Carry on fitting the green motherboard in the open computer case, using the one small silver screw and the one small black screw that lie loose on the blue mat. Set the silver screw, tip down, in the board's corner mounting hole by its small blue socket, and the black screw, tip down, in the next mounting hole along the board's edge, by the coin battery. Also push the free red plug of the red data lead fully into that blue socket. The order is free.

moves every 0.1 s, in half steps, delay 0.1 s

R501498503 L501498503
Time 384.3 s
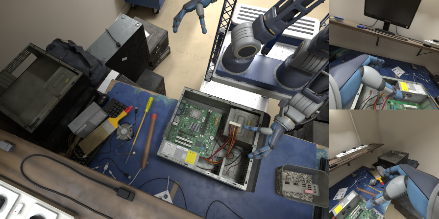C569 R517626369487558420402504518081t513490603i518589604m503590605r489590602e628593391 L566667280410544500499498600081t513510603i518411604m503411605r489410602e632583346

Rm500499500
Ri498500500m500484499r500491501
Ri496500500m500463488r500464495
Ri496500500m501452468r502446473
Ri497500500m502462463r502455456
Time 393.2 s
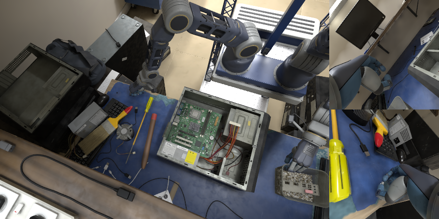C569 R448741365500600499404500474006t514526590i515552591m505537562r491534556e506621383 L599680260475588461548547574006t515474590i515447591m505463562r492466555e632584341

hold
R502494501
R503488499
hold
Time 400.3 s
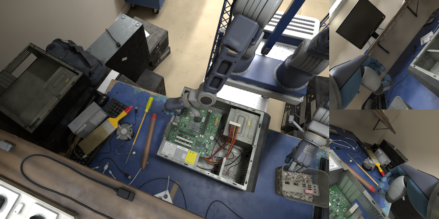C569 R499700315473595484405477519000t514530590i516545592m505537560r491534553e561592352 L599680260475588461548547574006t515474590i515447591m505463562r492466555e632584341

R574502429496514494500
R574500427494514493500
R574500427494514493500
R574500429496514494500
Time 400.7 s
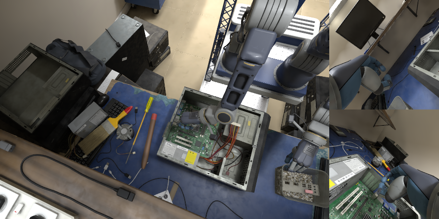C569 R513700300476596484406481528000t514530590i516545592m505537560r491534553e565594346 L599680260475588461548547574006t515474590i515447591m505463562r492466555e632584341

R572500428496512494500
R568504431497512492500
R556518446500510485500
R537532464503506477500
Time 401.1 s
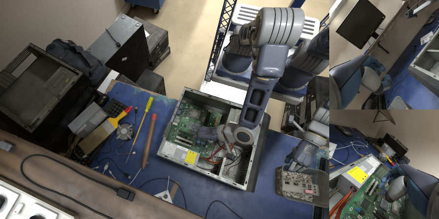C569 R529701285479596483408487538000t514530590i516545592m505537560r491534553e569599338 L599680260475588461548547574006t515474590i515447591m505463562r492466555e632584341

R517534481505502478500
R503528493504500484500
R500514500501500492500
hold
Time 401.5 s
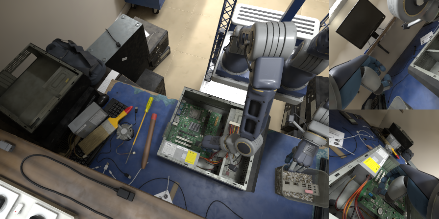C569 R534708279493599487408499540000t514530590i516545592m505537560r491534553e565603333 L599680260475588461548547574006t515474590i515447591m505463562r492466555e632584341

hold
hold
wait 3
R498500504
hold
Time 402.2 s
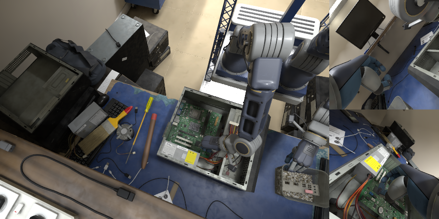C569 R534708279494599487408500540000t514530590i516545592m505537560r491534553e565604333 L599680260475588461548547574006t515474590i515447591m505463562r492466555e632584341

R499498502
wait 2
R502514505
R502530510
R502542510
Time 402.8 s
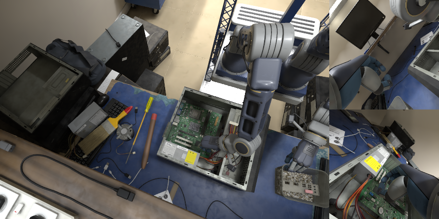C569 R534710279494599487408500540000t514530590i516545592m505537560r491534553e565604332 L599680260475588461548547574006t515474590i515447591m505463562r492466555e632584341

R501550507
R500554504
R501554503
R502546501
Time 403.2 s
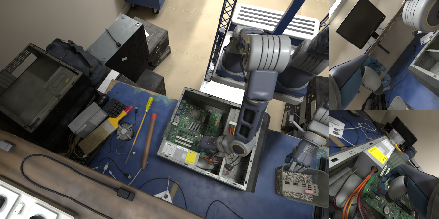C569 R534721281494599487408500540000t514530590i516545592m505537560r491534553e564610327 L599680260475588461548547574006t515474590i515447591m505463562r492466555e632584341

R502538501
R501532503
R499528502
R499514502
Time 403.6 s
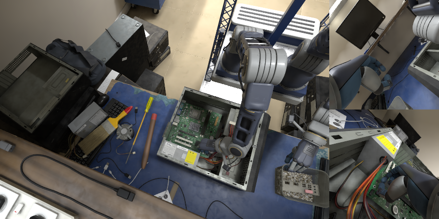C569 R534730281494599487408500540000t514530590i516545592m505537560r491534553e564616322 L599680260475588461548547574006t515474590i515447591m505463562r492466555e632584341

hold
hold
hold
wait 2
R502504501
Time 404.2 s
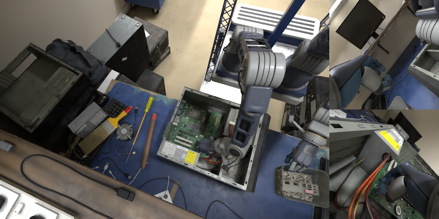C569 R534732281494599487408500540000t514530590i516545592m505537560r491534553e564617321 L599680260475588461548547574006t515474590i515447591m505463562r492466555e632584341

R502510501
R502512501
R502510501
hold
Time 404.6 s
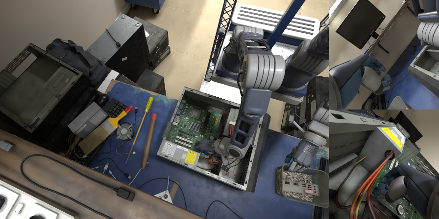C569 R534735281494599487408500540000t514530590i516545592m505537560r491534553e564619319 L599680260475588461548547574006t515474590i515447591m505463562r492466555e632584341

hold
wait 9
R501500503
hold
R500502500
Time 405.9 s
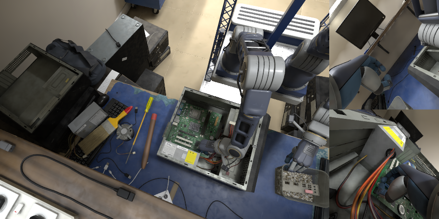C569 R534735281494599487408500540000t514530590i516545592m505537560r491534553e564619319 L599680260475588461548547574006t515474590i515447591m505463562r492466555e632584341

R500502500
hold
hold
hold
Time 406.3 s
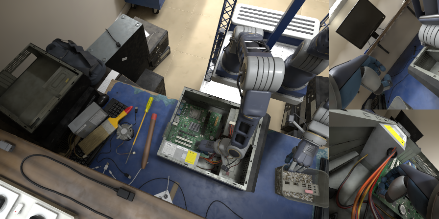C569 R534736281494599487408500540000t514530590i516545592m505537560r491534553e564620319 L599680260475588461548547574006t515474590i515447591m505463562r492466555e632584341

hold
hold
hold
R498498504
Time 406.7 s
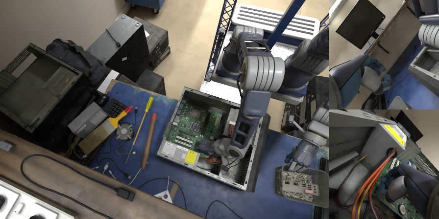C569 R534736281494599487408500540000t514530590i516545592m505537560r491534553e564619319 L599680260475588461548547574006t515474590i515447591m505463562r492466555e632584341

hold
hold
hold
Ri500498499m500500499
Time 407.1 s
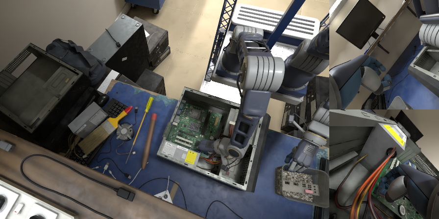C569 R534736281494599487408500540000t514532590i516544592m505537560r491534553e564619319 L599680260475588461548547574006t515474590i515447591m505463562r492466555e632584341

hold
Rt500501500
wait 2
R501494503
R501486503
R499478502t500501500
R499472502
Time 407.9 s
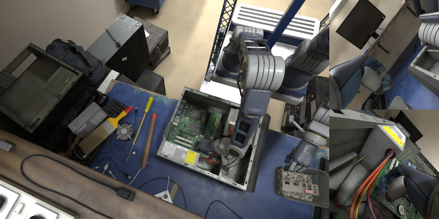C569 R534734281494599487408500540000t514532590i516543591m506537559r491534553e564618320 L599680260475588461548547574006t515474590i515447591m505463562r492466555e632584341

R502470501
R502472501
R499480502
hold
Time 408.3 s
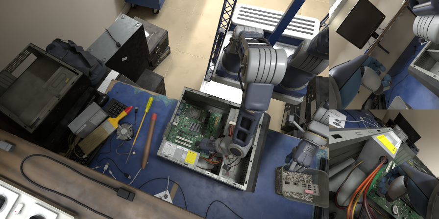C569 R534729281494599487408500540000t514532590i516543591m506537559r491534553e564615323 L599680260475588461548547574006t515474590i515447591m505463562r492466555e632584341

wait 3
Ri500499500
hold
hold
Ri500499500
hold
hold
Ri500499500
hold
hold
Rt502502500i500502501m500500501
Rt518510501i498518508m499498512r500499505
Rt533522495i498549507m498519540r499504527
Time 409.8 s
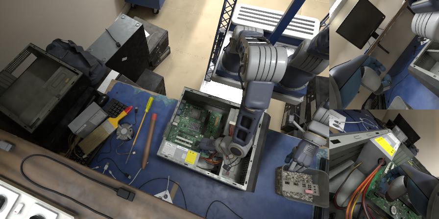C569 R534728281494599487408500540000t515533590i516543593m506537559r491534553e564614323 L599680260475588461548547574006t515474590i515447591m505463562r492466555e632584341

Rt536534486i504564496m496563543r496537547
Rt523540476i506555486m498590517r495582530
R497496501t505540472i507534481m500573494r496581507
Rt498535470i505515488r495553486
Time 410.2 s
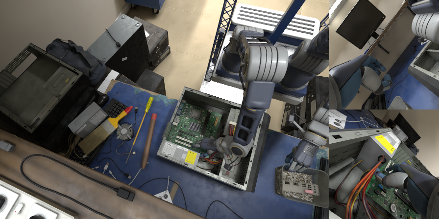C569 R536728282495599487408500539030t549553590i517604595m502587607r490563600e565614323 L599680260475588461548547574006t515474590i515447591m505463562r492466555e632584341

Rt498527474i502503497m501508494
Rt494516486i496482514m500483510r500496502
Rt489499493i492454524m500443511r502462514
Rt481486495i494431519m501419484r505427498
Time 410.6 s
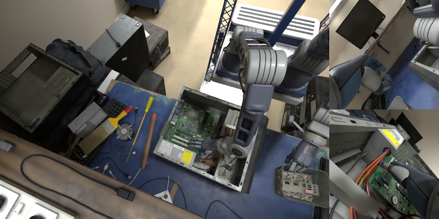C569 R536731281496599489408501538031t553568581i519609592m503614598r486612590e564615322 L599680260475588461548547574006t515474590i515447591m505463562r492466555e632584341

Rt471476489i497442508m502433463r505427467
Rt474476488i500465499m502466461r503453459
Rt483480491m501492479
Rt491489497i500496499m500499493
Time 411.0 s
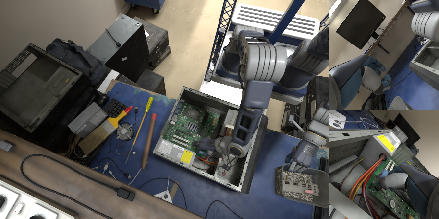C569 R534728281494599487408500540000t528549573i514547606m505538570r491535569e564614323 L599680260475588461548547574006t515474590i515447591m505463562r492466555e632584341

Rt496495498i500496499m500500497r501500495
R497500501500502500500t498498499r500500496
R492504499500504500500i500496499r500501496
R487508499500506500500
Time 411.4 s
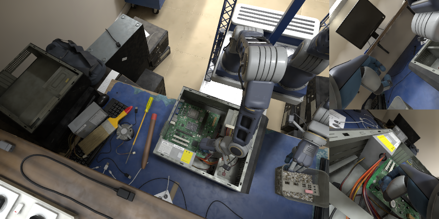C569 R534728281494599487409500541000t519538569i514542605m505537563r492533557e564614323 L599680260475588461548547574006t515474590i515447591m505463562r492466555e632584341

R487508499500506500500
R489504500
hold
hold
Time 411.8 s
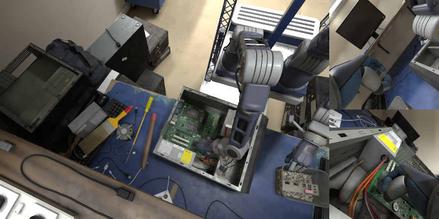C569 R531730280494599487410500544000t518538568i514540605m505537563r491534555e562616322 L599680260475588461548547574006t515474590i515447591m505463562r492466555e632584341

hold
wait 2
R499506502
R497514503
R497514503
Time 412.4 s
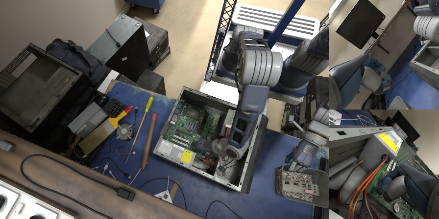C569 R531731280494599487410500544000t518537568i514540605m505537563r491534555e562617322 L599680260475588461548547574006t515474590i515447591m505463562r492466555e632584341

R499506502
R499504502
R499504502
hold
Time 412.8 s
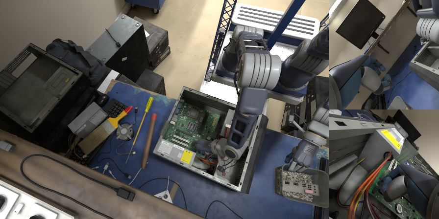C569 R530733281493599487410500544000t518537568i514540605m505537563r491534555e562618320 L599680260475588461548547574006t515474590i515447591m505463562r492466555e632584341

hold
hold
Ri500501500
hold
